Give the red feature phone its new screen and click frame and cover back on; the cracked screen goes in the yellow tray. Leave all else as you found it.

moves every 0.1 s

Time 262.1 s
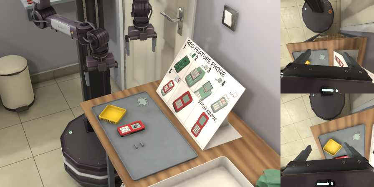C538 R460739575500600500596500528110e392691635 L501727618500600500596500528110e503678708

R499499501500500500460 L499499501500500500460
R498500496499494500460 L499500496499503500460
R497502490498485499460 L499502487497507499460
R496504483497478498500 L498504478495510498500
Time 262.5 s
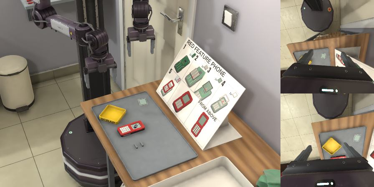C538 R459739572501600498591500543100e393691634 L501728614501600497598500522087e503679706

R496505478496472498460 L497504472494513497470
R496505474494468498469 L498505468493516497500
R496506472494465498500 L497506464493518497500
R497505470494464498500 L496506460493520496500
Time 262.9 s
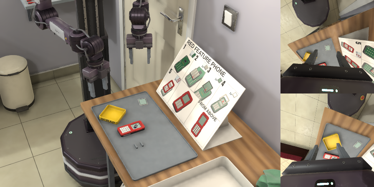C538 R458742561506600493564502577062e395691632 L501730601503599488600497500064e506684697

R499505469494464497500 L497506458494521495500
R502505470495465496500 L497507457496522495500
R505504472496466495500 L496508455497523495500
R509503474498468494500 L496508455499523496500
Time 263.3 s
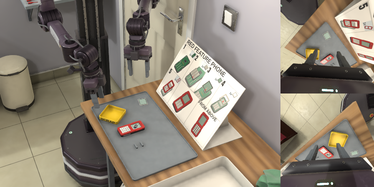C538 R460744546518598492510506599062e401690625 L500734579506598481592487463064e509689681

R512502476499471492500 L496507455502523496500
R516500479501475490500 L495507456504523497500
R519499483503478489500e521485463 L496507458505523497500
R521498486504482488500e516482459 L496507461506521498500
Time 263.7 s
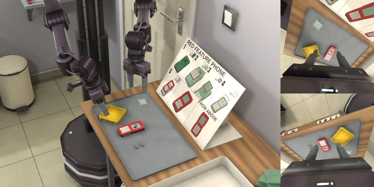C538 R468745537533594505474504596062e412685613 L499738559504599486573487433064e505690659

R521497488505485488500 L497506464507520499500
R521496491506488488500 L496505468507518500500
R520496493507491489500 L496504472506516501500
R517496495506494490500 L497503477506514501500
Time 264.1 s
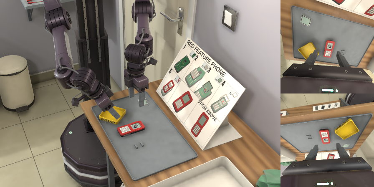C538 R478744533547586521458501591062e417676597 L498741545501600496553496415064e503686639

R513496496505496492500 L498502481505512501500
R508497498503497495500 L499501488503507501500
R503497500501499498500 L499500496
hold
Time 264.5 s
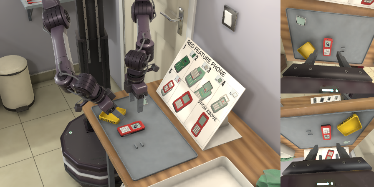C538 R481744531551582526455500589062e417671589 L497742540500600501545501411064e502681629

L500499502499500500500
hold
hold
hold
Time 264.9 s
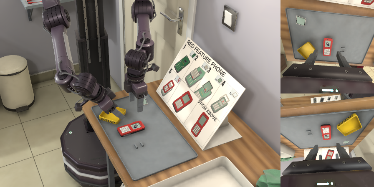C538 R481743532551582526455500589062e417671589 L497742540500600500545500411064e502681629

R499498502
R499498503
hold
hold
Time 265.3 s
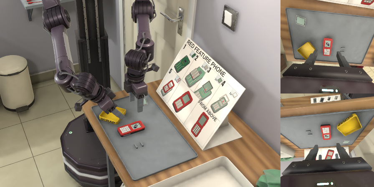C538 R481743532551582526455500589062e417671589 L497742540500600500545500411064e502681629

hold
hold
R499504502e500503497 L500504501e501504497
R499512502e500512497 L500512502e501512497
R500520502e499517496 L500520502e501518496
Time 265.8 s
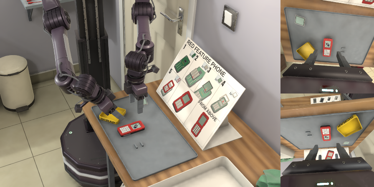C538 R480746532551582526455500589062e417674590 L497745540500600500545500411064e503684629

R500524501e499517494 L500525501e502519496
R499524501e499517495 L500525501e502518496
R499520502e499517496 L500520501e501518497
R500518502e500517497 L500517501e500518497
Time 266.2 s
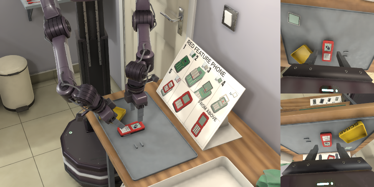C538 R481757532551582526455500589062e417683589 L497755540500600500545500411064e503693629

R500516502e501518497 L499516501e500518497
R500510502e501517498 L499511501e499517497
Re501508498
hold
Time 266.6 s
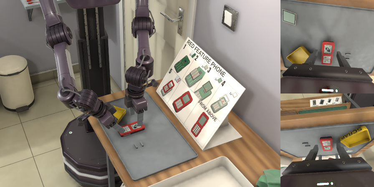C538 R481762532551582526455500589062e417690590 L497761540500600500545500411064e502700629

hold
hold
hold
R505508502 L502509500
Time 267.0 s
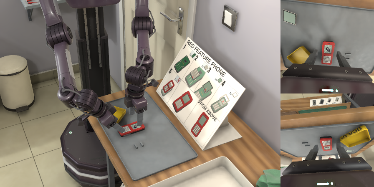C538 R481762532551582526455500589062e417690589 L497760540500600500545500411064e502700629

R510516504 L503518500
R510518505 L502520501
R509514505 L501516501500501500500
R506509505 L500511501
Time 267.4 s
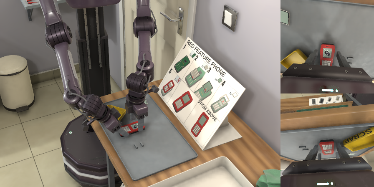C538 R485769533551582526455500589062e418687587 L498768540500600500544500410064e505699628

R504504504 L500506501
R501501503
hold
hold
R500499503500500500460 L500499501500500500460
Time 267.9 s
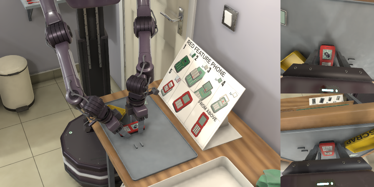C538 R486771534551582526455500589062e418686586 L498770540500600500544500410064e505699628

R500500503500500500460 L500500501500500500460
R500500503500500500460 L499500501500500500460
R500500503500500500460 L499499501500500500460
R499500503500500500490 L500499501500500500490
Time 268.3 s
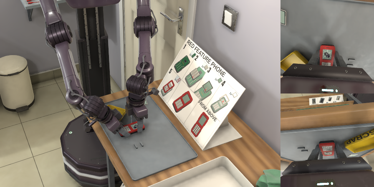C538 R486771534551582526455500589050e418686586 L498770540500600500544500410050e505699627

R500500503500501500490 L500499501500500500490
R500500503500500500490 L500499501500500500490
R500500503500500500500
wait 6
L499498502
hold
hold
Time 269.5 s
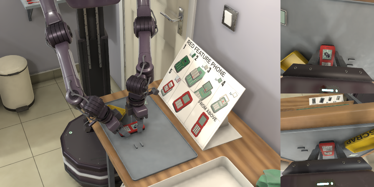C538 R486771534551582526455500589050e418687586 L498770540500600500544500410050e505699628

R500502503 L499498502
R500504503
R500505503 L500497502
R501506503 L500499502500500500500
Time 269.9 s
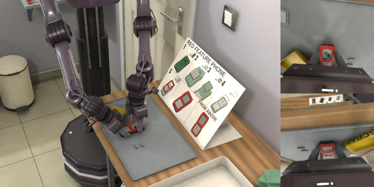C538 R486771534551582526455500589050e418685585 L498770540500600500545500411050e505699628

L500497501
L500495501
L500493501
L500492501
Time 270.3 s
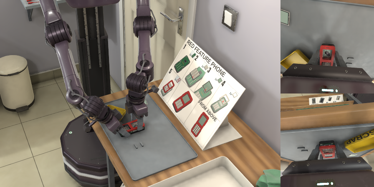C538 R486771534551582526455500589050e419685585 L498768540500600500545500411050e505699628

hold
hold
hold
L506495504
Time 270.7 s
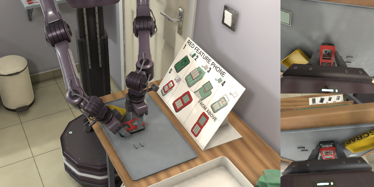C538 R486771534551582526455500589050e419685585 L498766540500600500545500411050e504699628

L513491507
L520487510
L526485510
L529490500
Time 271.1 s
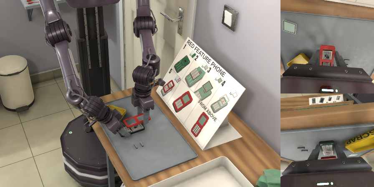C538 R486771534551582526455500589050e419685585 L506761544500600500544500410050e505701632

L530498489
L529504482
L527508481
L522514483
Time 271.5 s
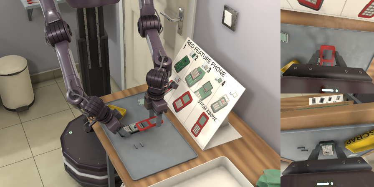C538 R486771534551582526455500589050e419685585 L518762538500600501544501410050e511697625

L516520487
L510520493
L503516498
L500510500
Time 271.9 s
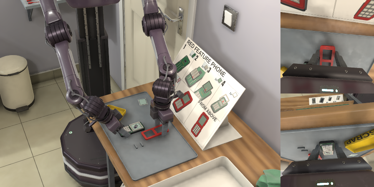C538 R486771534551582526455500589050e419685585 L523770534500600500544500410050e515692619

L500506501500500500514
L501503500
hold
hold
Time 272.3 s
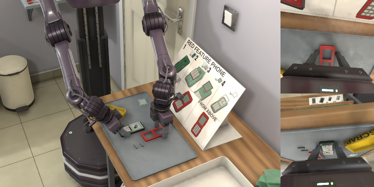C538 R486771534552582526455500589050e419685585 L523772534500600500544500410062e515691619

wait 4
L500500500
hold
hold
hold
L500496500
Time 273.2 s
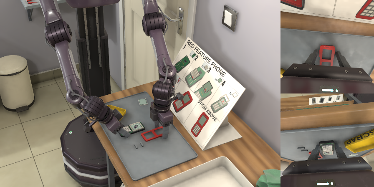C538 R486771534552582526455500589050e419685585 L523772534500600500544500410064e515691619

L499491501
L491486502
L481484505500500500488
L466487509
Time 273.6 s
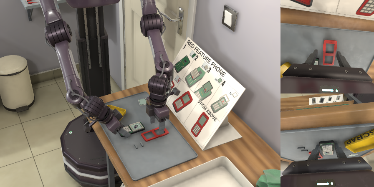C538 R486771534552582526455500589050e419685585 L517766535500600500545500411064e513694622

L456494512
L455500511
L463504509500499500500
L476507506
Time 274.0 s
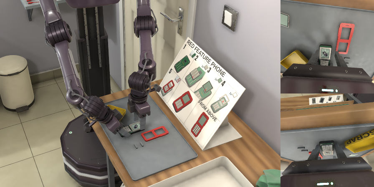C538 R486771534552582526455500589050e419685585 L499766539501600500545499411052e505698627

L488509503
L496509501
L499506501
L500503501
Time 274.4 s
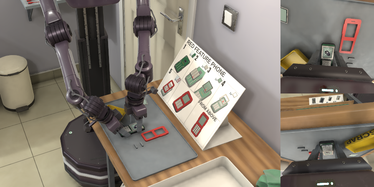C538 R486771534552582526455500589050e419685585 L497769540500600500545500411052e505699627

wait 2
L501500500500500500460
L501500500500500500460
L501500500500500500460
hold
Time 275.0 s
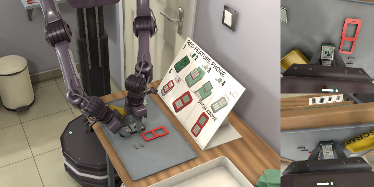C538 R486771534552582526455500589050e419685585 L497770539501600499546499411041e505699627

L500500502501500501460
L500500501501500501490
L500500501500500500490
L500500501500500500490
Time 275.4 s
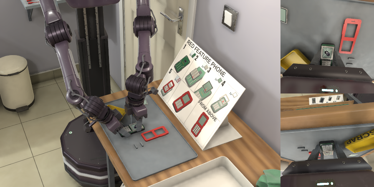C538 R486771534552582526455500589050e419685585 L497770539500600500546500411041e505698627

hold
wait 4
L500499501
L500497501
L500495501
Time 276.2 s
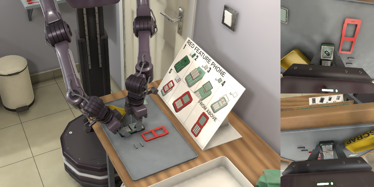C538 R486771534552582526455500589050e419685585 L497769539500600500546500411041e505698627

L500495501
L500492500
L501491500
L501494500
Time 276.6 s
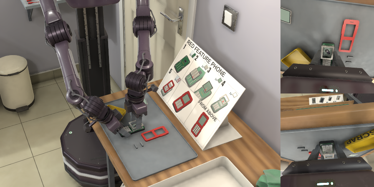C538 R486771534552582526455500589050e419685584 L497766540500600500546500411041e504699628

hold
hold
L506498504
R500505503 L513497509
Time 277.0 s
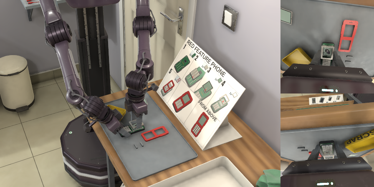C538 R486771534552582526455500589050e419685585 L497765540500600500545500411041e504699628

R500504503 L523499515
R499503503 L530501520
L528506520
R499502503 L521511516
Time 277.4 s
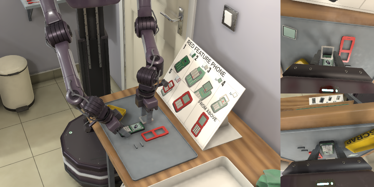C538 R486771534552582526455500589050e418685585 L509766548500600500546500411041e506703636

R499501503 L513513509
R499500503 L505511504500500499500
L501508501
L499505501500500500511
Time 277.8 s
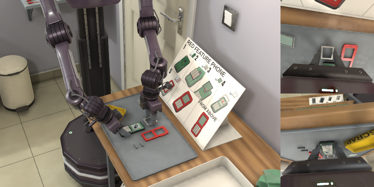C538 R486771534552582526455500589050e418686586 L513771550500600500545500411041e509704638

L499502501
hold
hold
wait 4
L499499501
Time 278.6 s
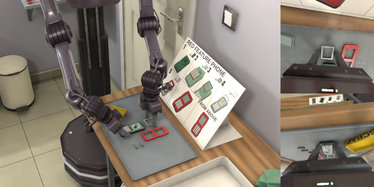C538 R486771534552582526455500589050e418686586 L512772550500600500546500411052e509704638

hold
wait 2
R499500503500500501506 L499495501
L498489500
L490484494
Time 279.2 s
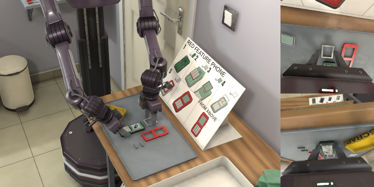C538 R486771534552582526455500589050e418686586 L512770550500600500545500411052e508704638

L480484488500500500496
L470490481
R499500503500500500500 L466499478
L475505483
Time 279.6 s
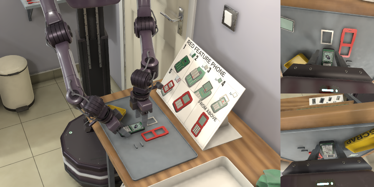C538 R486771534551582526455500589051e418686586 L502766543500600500545500411052e505700630

L487509492
L495509498
L498506500
hold
